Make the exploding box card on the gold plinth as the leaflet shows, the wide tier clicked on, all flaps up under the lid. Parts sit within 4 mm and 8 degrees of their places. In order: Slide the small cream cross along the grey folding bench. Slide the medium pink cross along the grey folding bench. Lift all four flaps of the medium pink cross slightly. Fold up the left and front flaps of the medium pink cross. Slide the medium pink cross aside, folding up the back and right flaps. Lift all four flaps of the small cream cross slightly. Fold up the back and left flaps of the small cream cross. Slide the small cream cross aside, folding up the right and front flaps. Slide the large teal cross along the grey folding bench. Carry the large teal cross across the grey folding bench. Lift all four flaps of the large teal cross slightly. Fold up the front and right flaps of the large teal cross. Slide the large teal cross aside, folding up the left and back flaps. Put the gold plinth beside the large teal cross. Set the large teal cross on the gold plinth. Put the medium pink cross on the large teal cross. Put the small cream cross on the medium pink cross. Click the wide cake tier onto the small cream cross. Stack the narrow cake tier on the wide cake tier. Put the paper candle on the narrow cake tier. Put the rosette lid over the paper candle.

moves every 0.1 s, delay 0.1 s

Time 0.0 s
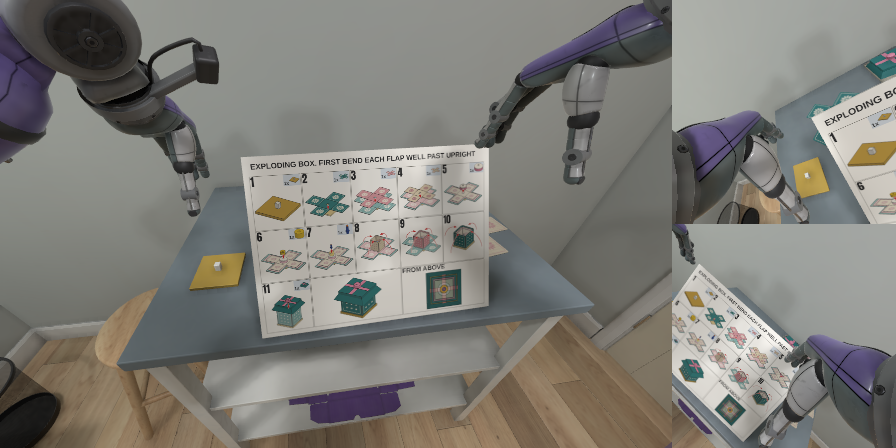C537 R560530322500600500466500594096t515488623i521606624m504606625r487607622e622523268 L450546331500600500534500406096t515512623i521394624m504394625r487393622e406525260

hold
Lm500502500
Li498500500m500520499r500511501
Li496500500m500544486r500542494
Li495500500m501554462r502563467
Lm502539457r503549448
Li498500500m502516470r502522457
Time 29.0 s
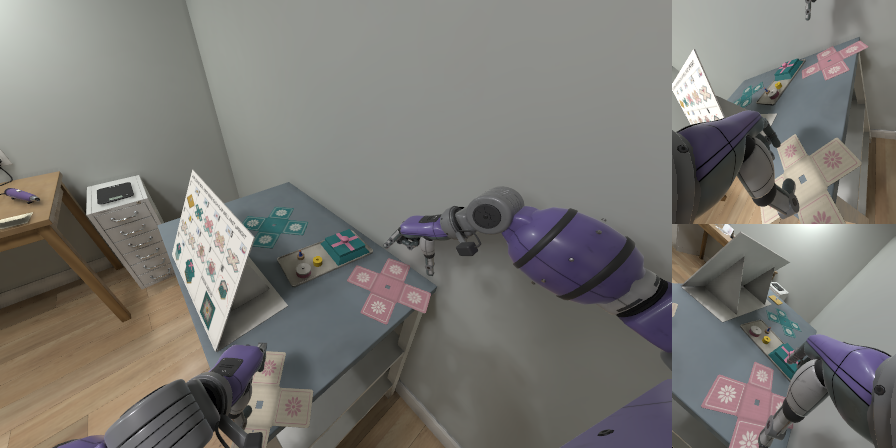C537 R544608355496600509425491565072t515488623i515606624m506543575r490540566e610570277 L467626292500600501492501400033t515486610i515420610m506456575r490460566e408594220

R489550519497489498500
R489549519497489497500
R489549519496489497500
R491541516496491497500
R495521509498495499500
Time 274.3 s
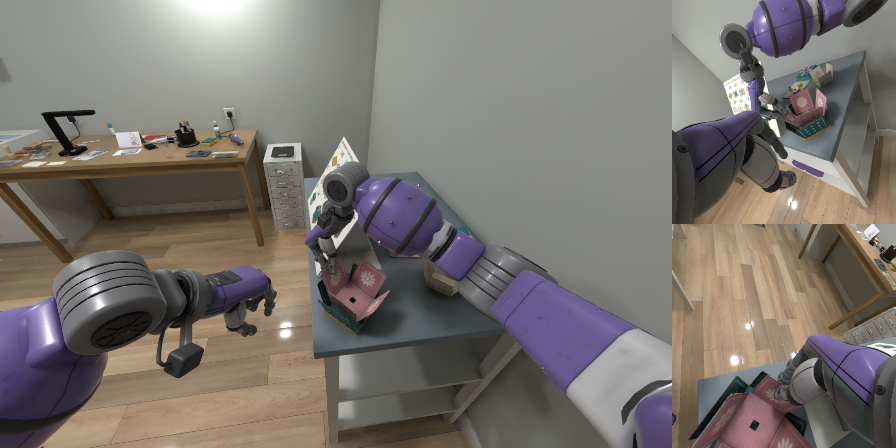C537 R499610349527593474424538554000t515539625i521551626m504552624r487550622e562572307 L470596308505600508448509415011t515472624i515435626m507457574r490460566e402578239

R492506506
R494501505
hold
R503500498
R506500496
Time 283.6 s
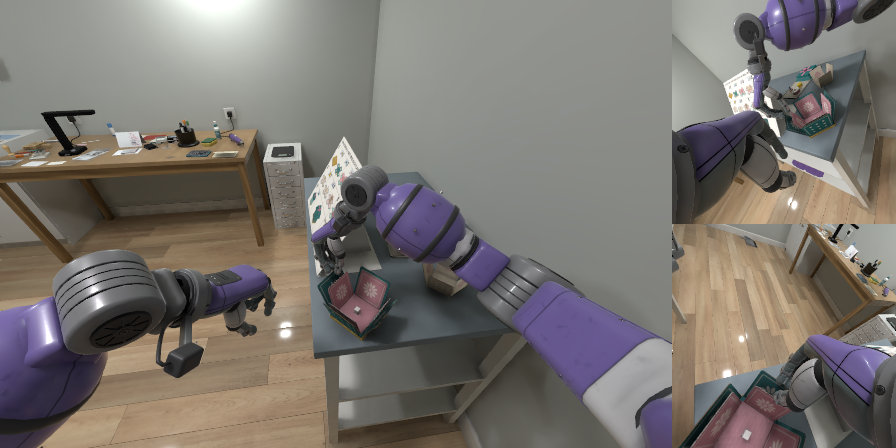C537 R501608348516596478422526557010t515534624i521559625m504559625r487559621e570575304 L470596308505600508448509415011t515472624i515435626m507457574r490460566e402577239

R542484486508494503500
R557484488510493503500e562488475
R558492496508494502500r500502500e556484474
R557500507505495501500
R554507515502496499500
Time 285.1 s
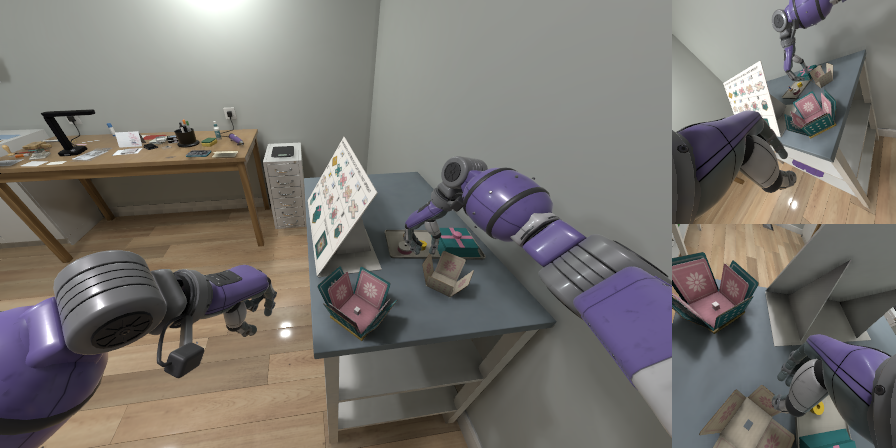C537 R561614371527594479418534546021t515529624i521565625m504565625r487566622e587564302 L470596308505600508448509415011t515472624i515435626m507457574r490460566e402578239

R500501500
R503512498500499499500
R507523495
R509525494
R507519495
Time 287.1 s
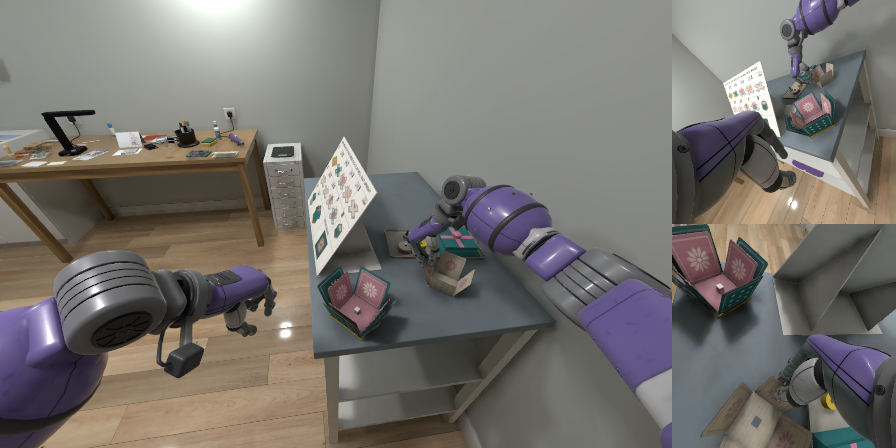C537 R564623369529593479418536545000t515539625i521553626m504553625r487551622e589568299 L470596308505600508448509415011t515472624i515435626m507457574r490460566e402578239

Rt501510496i499494497m500499499
Rt501512496i499493497
R500499500
R500493500r501498499
R500484500
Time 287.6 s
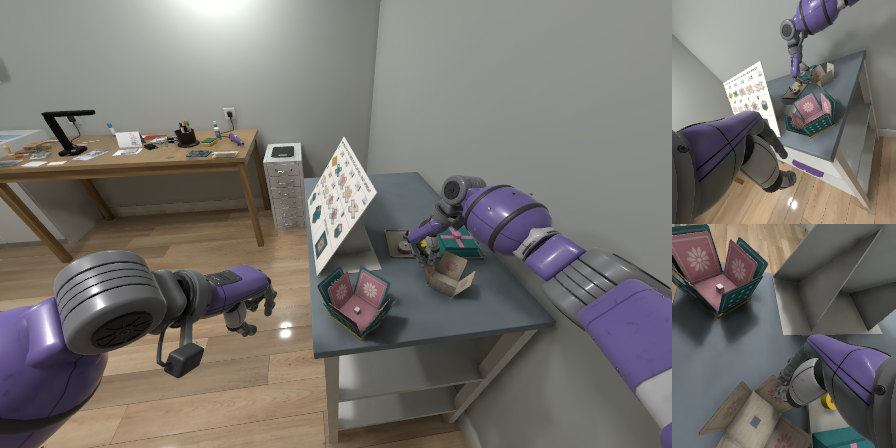C537 R564623369529593479418536545000t515540624i521553625m504553624r487550622e589568299 L470596308505600508448509415011t515472624i515435626m507457574r490460566e402578239

R500473500
R500467500
R500476500
hold
hold
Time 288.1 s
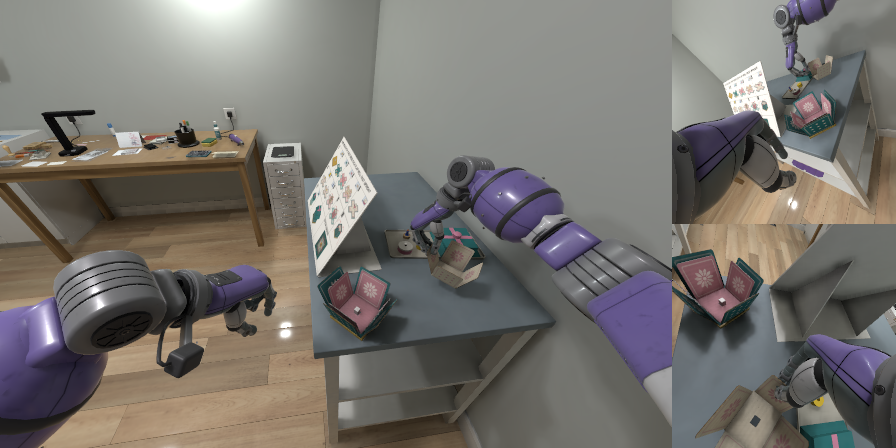C537 R564612369529593480418536545000t515540624i521553625m504553624r487550622e591564300 L470596308505600508448509415011t515472624i515435626m507457574r490460566e402578239

hold
hold
R487493485501500499500
R474485471502501498500e520500486
R466479464502501498500e520498486
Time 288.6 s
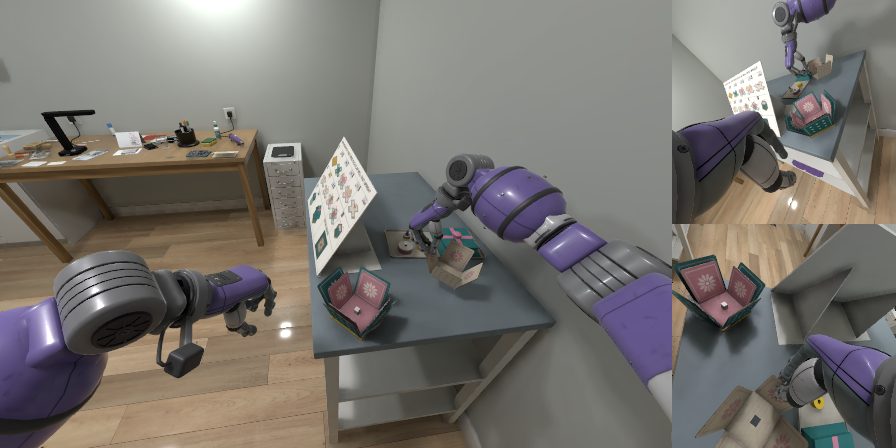C537 R561610365530593480419536546000t515540624i521553625m504553624r487550622e592564299 L470596308505600507448509415011t515472624i515435626m507457574r490460566e402578239

R466477467502501499500
R464476471501501499500
R462476475
R459476477500501501500
R457477480
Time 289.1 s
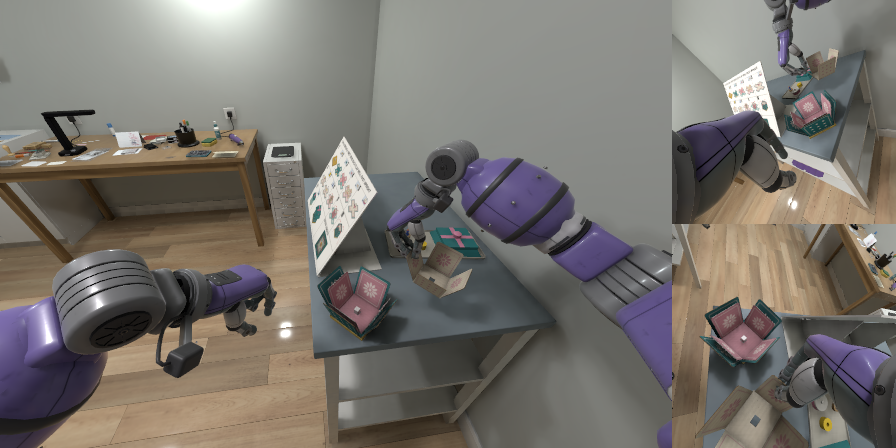C537 R543598350532593483420536548000t515540624i521553625m504553624r487550622e596563296 L470596308505600508448509415011t515472624i515435626m507457574r490460566e402577239

R455482485499502501500
R452486489499502502500
R450494493499501503500
R451502496498501503500
R452511499498501504500
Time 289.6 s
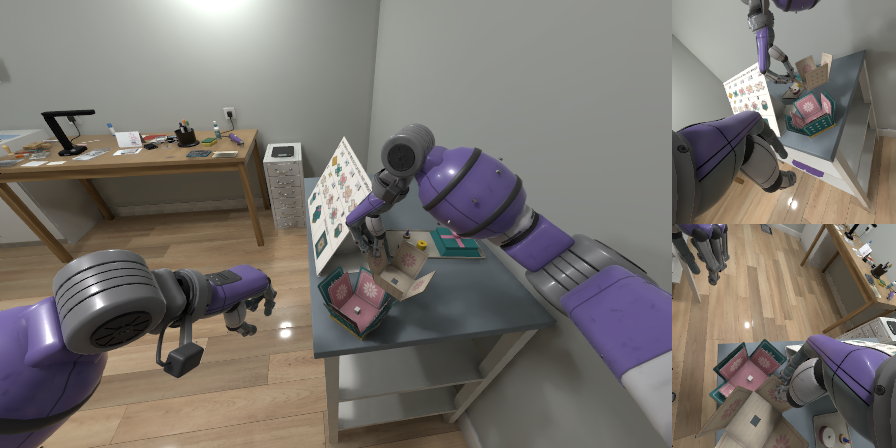C537 R519591343529594481420534550000t515540624i521553625m504553624r487550622e584565303 L470596308505600508448509415011t515472624i515435626m507457574r490460566e402577239

R456515502498501504500
R473512502
R489504500
R499500500
hold
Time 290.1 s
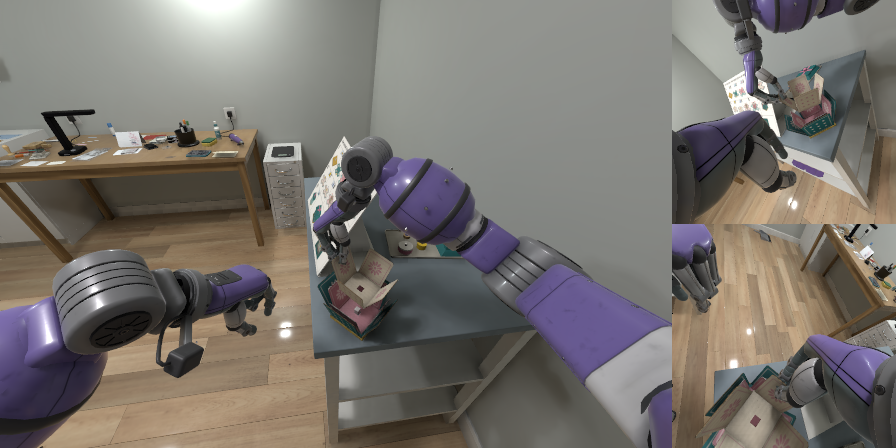C537 R504596344525594479420533550000t515540624i521553625m504553624r487550622e571569307 L470596308505600508448509415011t515472624i515435626m507457574r490460566e402577239

hold
hold
R501510501
R502520501500501499500
R502526501
R500525501
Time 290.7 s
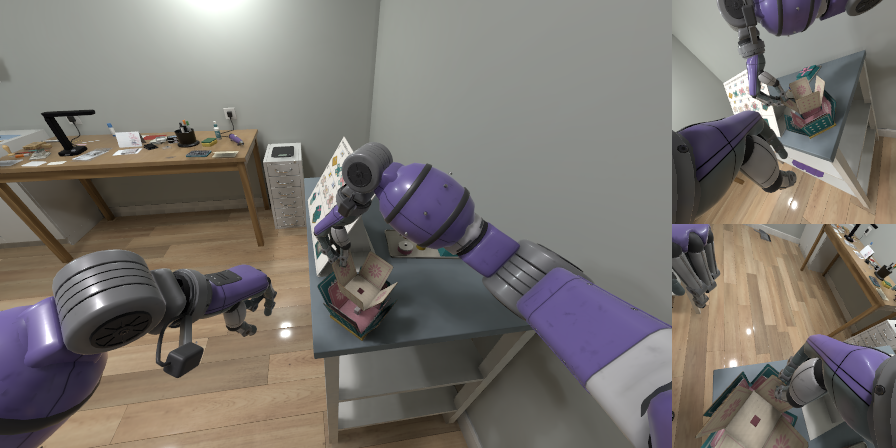C537 R505599344525594479420533550000t515540624i521553625m504553624r487550622e571570306 L470596308505600508448509415011t515472624i515435626m507457574r490460566e402578239

R500525500
R500524500
R499522501
R496517503
R493510505
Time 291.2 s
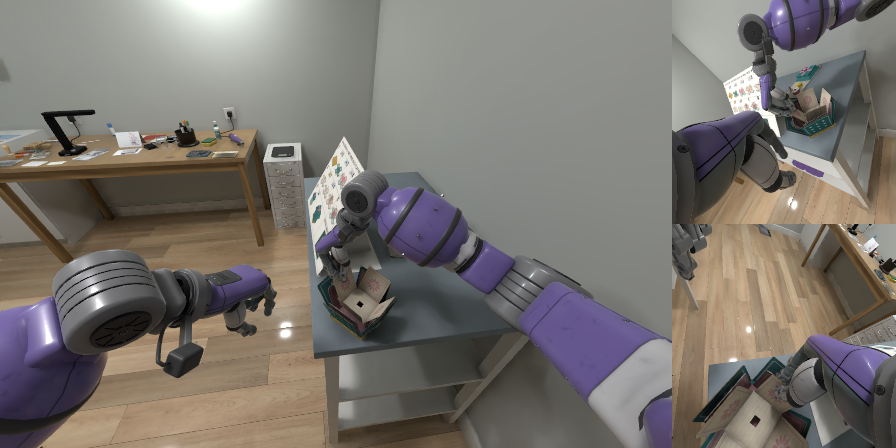C537 R505612344526594478420533551000t515540624i521553625m504553624r487550622e572575303 L470596308505600508448509415011t515472624i515435626m507457574r490460566e402577239

R491504507
R494501505
Rt500510496r500499500
R503500498
R506500495
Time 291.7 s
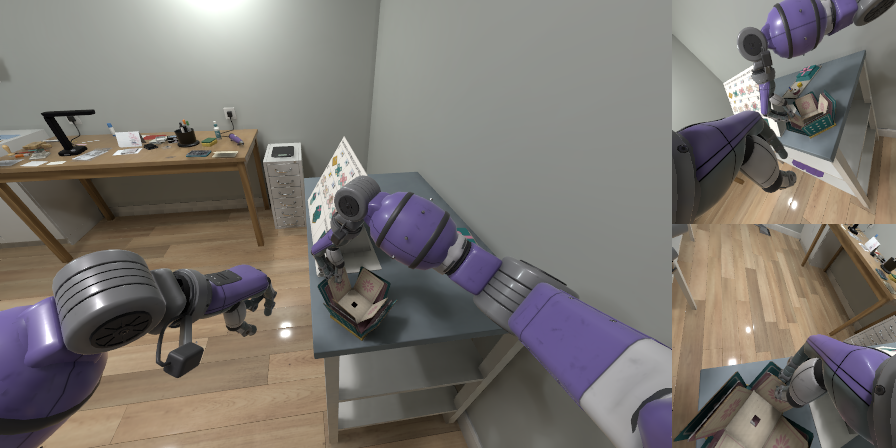C537 R502614347526594478420533551000t515540624i521553625m504553624r487550622e569576304 L470596308505600508448509415011t515472624i515435626m507457574r490460566e402577239

hold
hold
R500500500
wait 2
R500501500500500499500
R499503500501500498500
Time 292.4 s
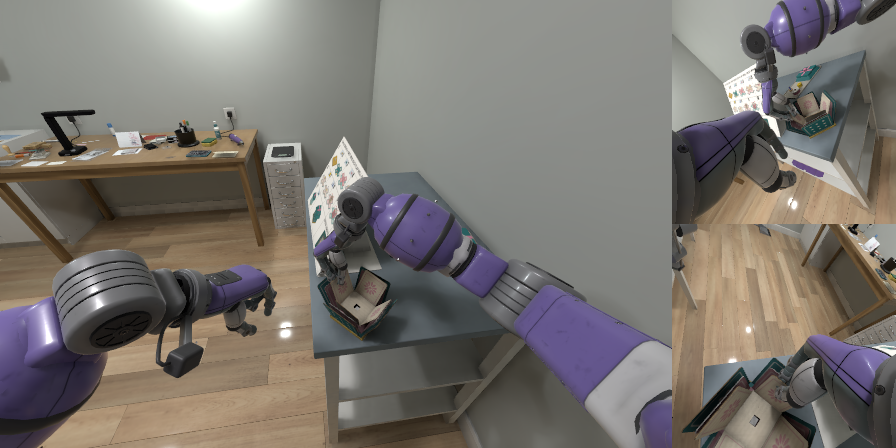C537 R503615345525594479420533551000t515540624i521553625m504553624r487550622e570576303 L470596308505600508448509415011t515472624i515435626m507457574r490460566e402578239

R499504499
R500505499
R501504499
R501505498
R502504499
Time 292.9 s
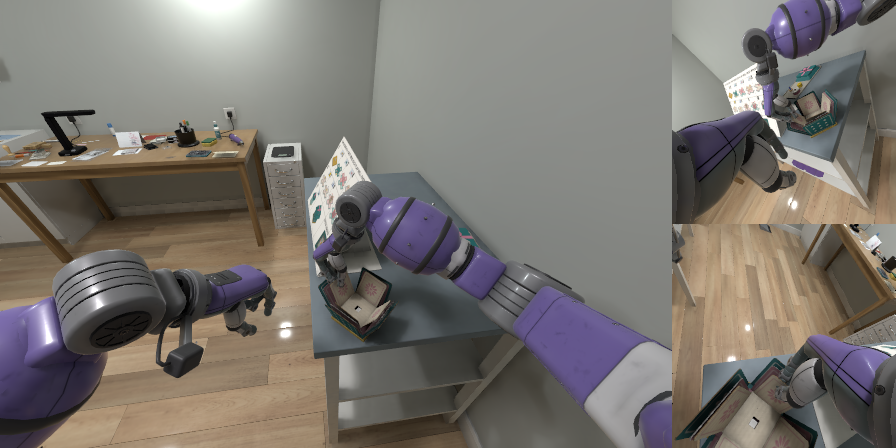C537 R503616345527594479421534551000t515540624i521553625m504553624r487550622e570577303 L470596308505600508448509415011t515472624i515435626m507457574r490460566e402577239

R502504501t500509497m500499499r500497499e504498499
R502505501502500502500
R501507499503500503500
R502507497503499504500
R502504498503500504500
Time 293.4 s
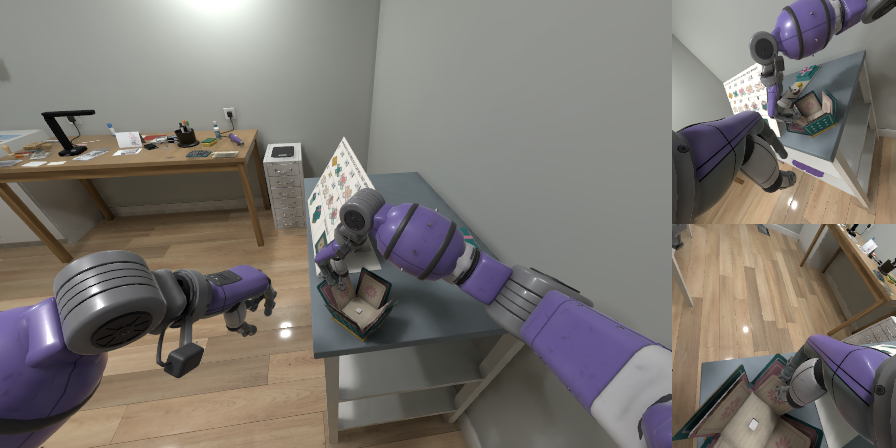C537 R504620345525595482420531552000t515540624i521553625m504552624r487549622e572577302 L470596308505600508448509415011t515472624i515435626m507457574r490460566e402578239

R502502498502500503500
R500501499
hold
hold
hold
